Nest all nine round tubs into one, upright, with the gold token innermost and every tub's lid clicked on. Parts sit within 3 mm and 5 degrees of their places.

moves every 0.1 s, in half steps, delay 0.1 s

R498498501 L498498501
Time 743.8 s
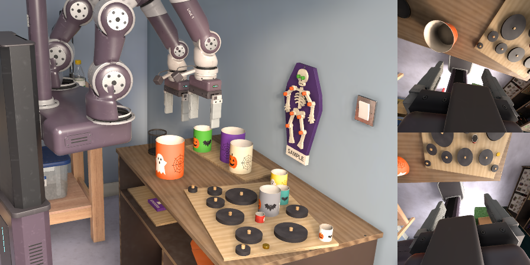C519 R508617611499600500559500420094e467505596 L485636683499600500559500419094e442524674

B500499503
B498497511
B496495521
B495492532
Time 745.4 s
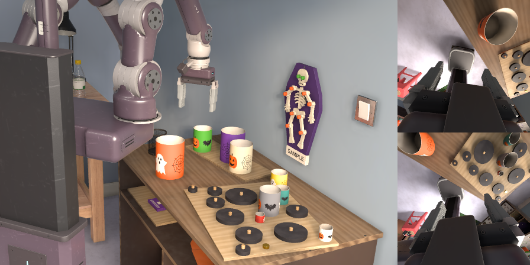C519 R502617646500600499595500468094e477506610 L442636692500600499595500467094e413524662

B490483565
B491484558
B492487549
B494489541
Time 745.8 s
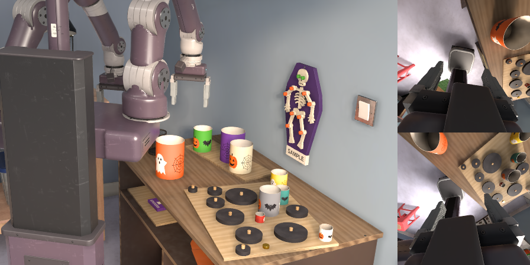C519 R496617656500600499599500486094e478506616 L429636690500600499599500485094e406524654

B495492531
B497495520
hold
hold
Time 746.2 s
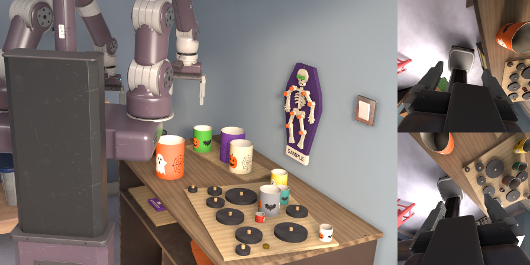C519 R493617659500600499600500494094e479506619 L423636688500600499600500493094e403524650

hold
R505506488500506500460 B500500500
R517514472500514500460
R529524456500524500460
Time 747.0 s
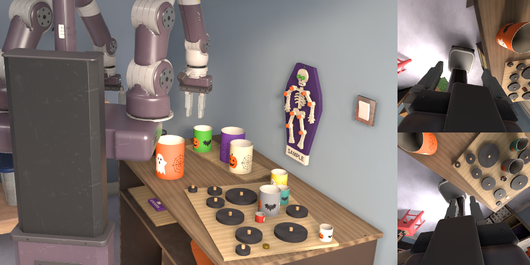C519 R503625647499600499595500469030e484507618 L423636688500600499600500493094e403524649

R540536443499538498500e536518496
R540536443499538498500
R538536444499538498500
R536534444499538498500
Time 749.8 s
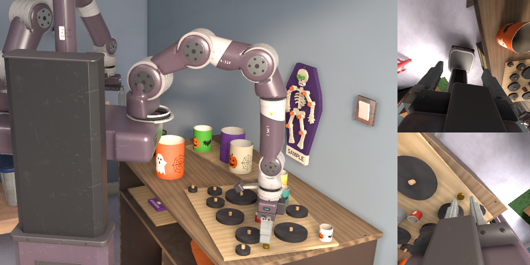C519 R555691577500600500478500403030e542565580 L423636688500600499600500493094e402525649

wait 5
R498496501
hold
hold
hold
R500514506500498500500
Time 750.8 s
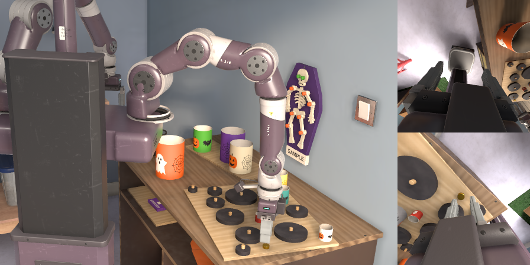C519 R555690577500600500478500403030e542565580 L423636688500600499600500493094e402525649

R503530512500496500500
R503532510499496498500
R501526504
R498514501
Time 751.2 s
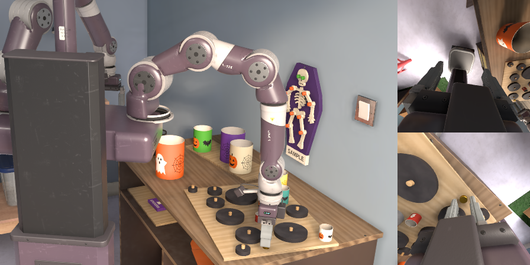C519 R556695579500600500480500402030e543569581 L423636688500600499600500493094e402525649

R498504499500500500500
hold
R498498499
R500498500500500500485
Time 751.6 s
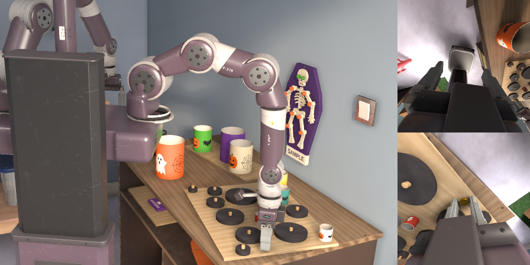C519 R555698579500600500480500402030e543572581 L423636688500600499600500493094e402525649

hold
R498498499
hold
R498494501
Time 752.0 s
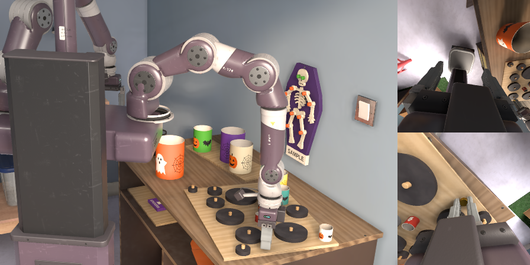C519 R556698579500600500480500402018e543572581 L423636688500600499600500493094e402525649

R499482502500500500496
R500470508500498500500
R505462532500488500500
R509460562500478500500
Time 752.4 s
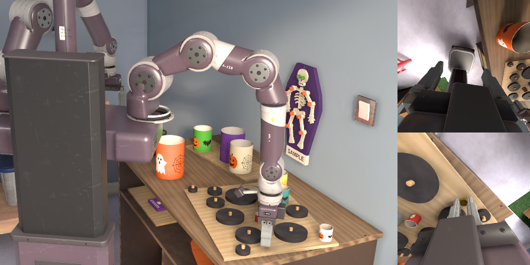C519 R556695579500600500480500402018e543568582 L423636688500600499600500493094e402525649

R510470587500472500500
R506484602500468500500
R502492603502466499500
R496494597502468499500
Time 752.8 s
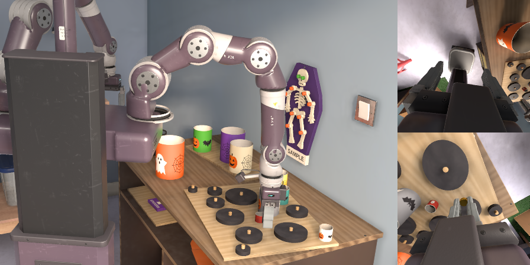C519 R558689596500600499499499400018e543563596 L423636688500600499600500493094e402525649

R493496572502476499500
R492496546502484499500
R493498521
R497498505500498500500
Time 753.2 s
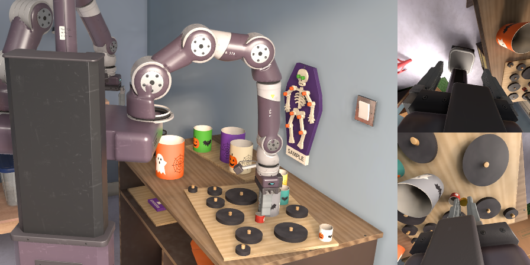C519 R557688612500600500518500402018e542562609 L423636688500600499600500493094e402525649

hold
hold
hold
hold
R498498499
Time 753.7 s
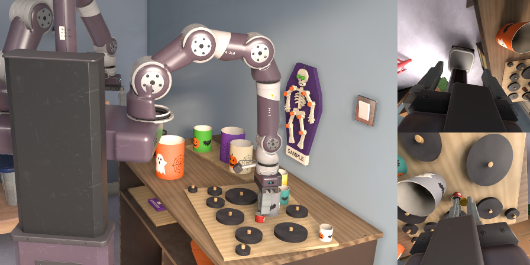C519 R557688613500600500519500402018e542562610 L423636688500600499600500493094e402525649

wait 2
R495500505500498500500
R492502515500494500500
R489506522500492500500
R490510524500492500500
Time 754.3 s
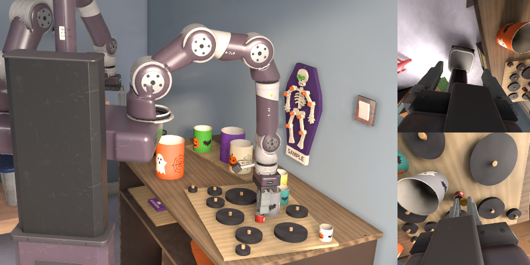C519 R556689615500600499521499402018e541563611 L423636688500600499600500493094e402525649

R492514515
R495516504502498499500
R498510499
R499502498
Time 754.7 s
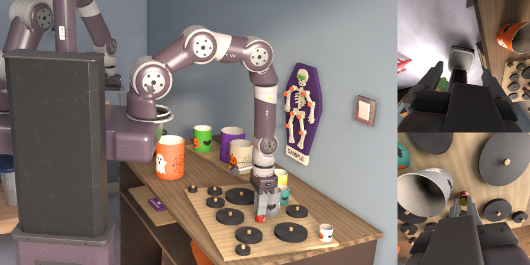C519 R555692617500600500524500403018e541566614 L423636688500600499600500493094e402525649

hold
hold
R498498499500500500510
R498498499500500500506
hold
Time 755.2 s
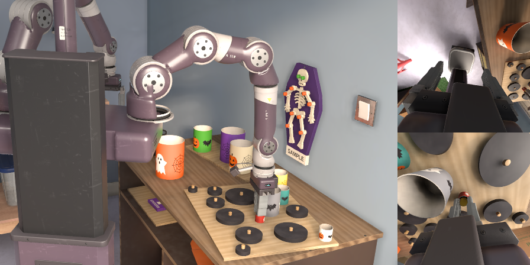C519 R555692617500600500524500403020e542566614 L423636688500600499600500493094e402525649

hold
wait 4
R499490498
R498478499
R488468508500496500500
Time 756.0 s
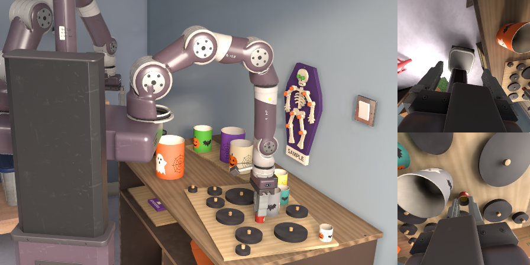C519 R555692617500600500524500403024e542566614 L423636688500600499600500493094e402525649

R472468525500490500500
R452472545500480500500
R434478562500472500500
R422486572500466500500
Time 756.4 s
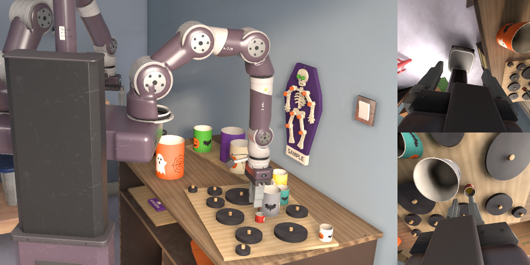C519 R550686622500600500531500405024e538559619 L423636688500600499600500493094e402525649

R419492573500464500500
R420496570500462500500
R426498569500462500500
R425500567500462500500
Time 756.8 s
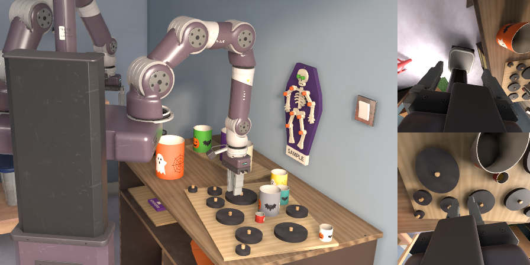C519 R534684638500600500555500416024e528557634 L423636688500600499600500493094e402525649

R427500566500462500500
R427500566501462502500
R427502566501462502500
R429506566502464501500
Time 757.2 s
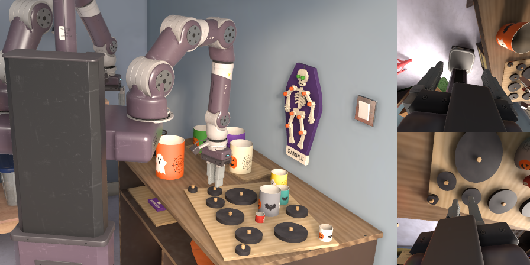C519 R518684652500600499576499435024e515557649 L423636688500600499600500493094e402525649

R430510563502464499500
R442512554502470499500
R460516536500480500500
R478514519500490500500
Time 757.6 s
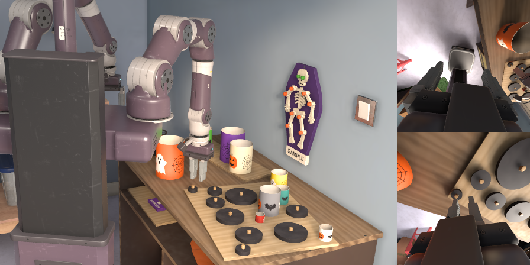C519 R504686665500600500589500455024e501559659 L423636688500600499600500493094e402525649

R492506508
Re488506480
Re492504477
Re492504477
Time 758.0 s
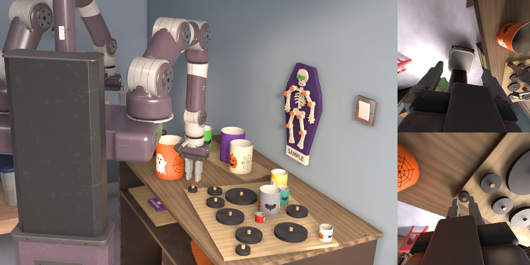C519 R502688668500600500591500459024e499561662 L423636688500600499600500493094e402525649

Re492504477
Re492504477
Re492504479
Re492504479
Re492504479
Re492504479
Re492504479
Re492504479
R499498496
Re492504477
Re492504477
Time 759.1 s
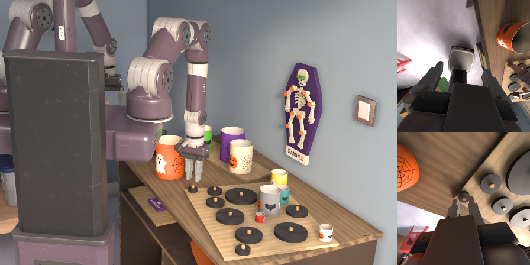C519 R502688668500600500591500459024e499561661 L423636688500600499600500493094e402525649

Re490504478
Re490504478
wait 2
R495512495
R493524491
R496528493
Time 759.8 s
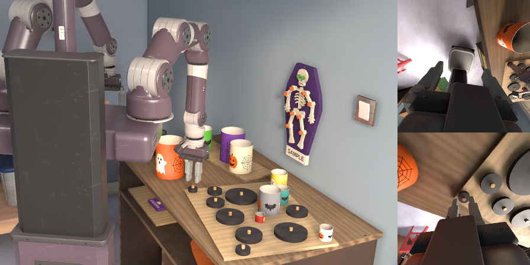C519 R502690667500600500591500459024e499562662 L423636688500600499600500493094e402525649

R497524497
R497514497
hold
hold
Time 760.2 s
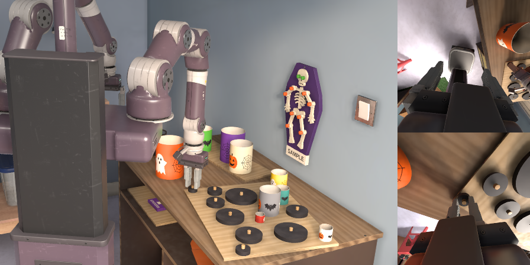C519 R501695666500600500591500459024e499567662 L423636688500600499600500493094e402525649

R499498498500500500476
hold
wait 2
R498496499
R499484498
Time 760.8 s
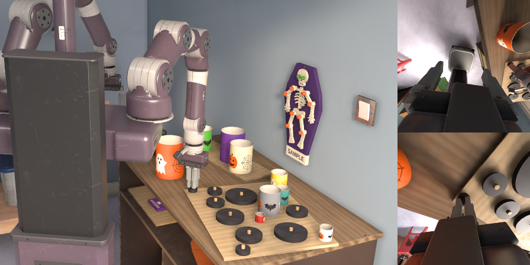C519 R501695666500600500591500459009e499568662 L423636688500600499600500493094e402525649

R507472494502504499500
R530464479504514499500
R552464463504522499500
R567470450503530497500
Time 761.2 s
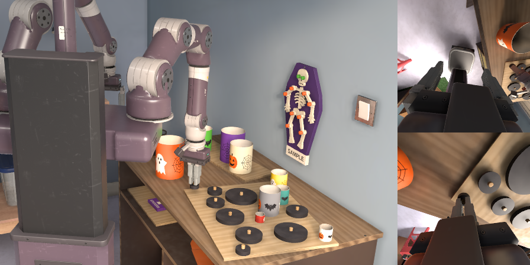C519 R504690665501600501589500455009e502563660 L423636688500600499600500493094e402525649

R572480445505534495500
R573488442505536495500
R572490438505536495500
R572494436504536493500
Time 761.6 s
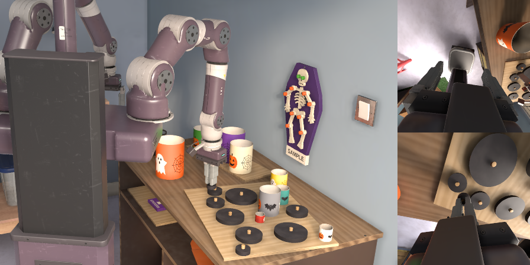C519 R519685654503600504577500436009e515558649 L423636688500600499600500493094e402525649

R569496435504536493500
R568496431504536493500
R569496427502536493500
R568496425502536493500
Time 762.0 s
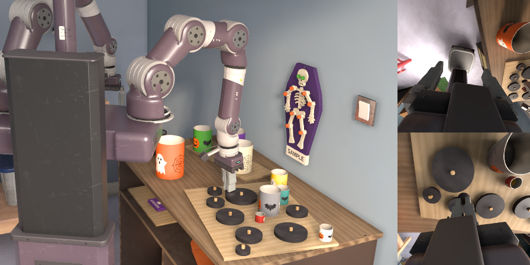C519 R534685641508599507557501418009e527558635 L423636688500600499600500493094e402525649

R566496423502534491500
R561496423502532491500
R554498427502530491500
R541498445500522494500
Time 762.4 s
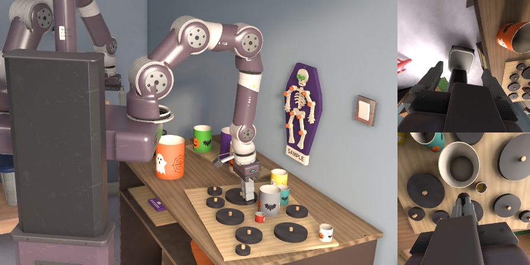C519 R548684625515599506536501407009e535558620 L423636688500600499600500493094e402525649

R527498463499514496500
R512498482499508498500
R502498493
hold
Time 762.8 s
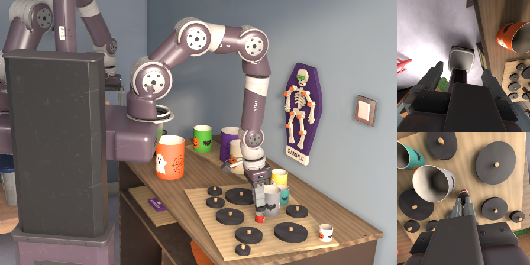C519 R554684617518598505524500403009e537558613 L423636688500600499600500493094e402525649

hold
hold
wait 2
R491506496
R484516496
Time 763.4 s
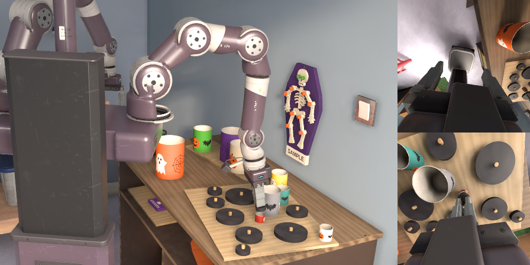C519 R554684617518598504524500403009e537558613 L423636688500600499600500493094e402525649

R489518497
R496516499
R504508501
R509502502
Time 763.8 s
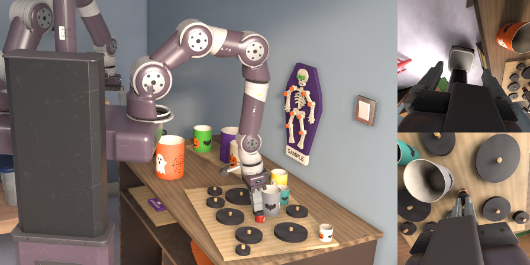C519 R553688617518598504524500403009e538562613 L423636688500600499600500493094e402525649

R511498501
R511498501
R509502502
R506506500500500500500
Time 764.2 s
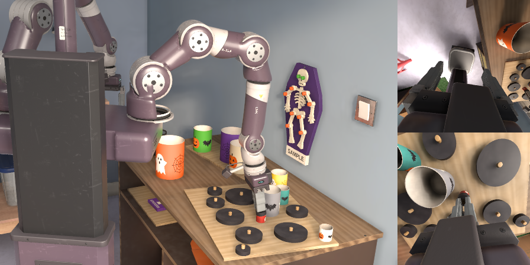C519 R555689617518598504524500403009e539563613 L423636688500600499600500493094e402525649

R504506499498500509500
R502502499495500520500
R502502499494500524500
R502502499494500522500
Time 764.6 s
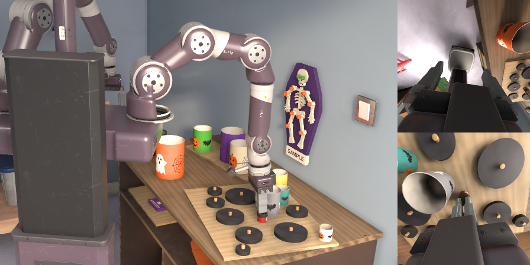C519 R556690618509600502524500403009e540564613 L423636688500600499600500493094e402525649

R500500500496500514500
hold
hold
hold
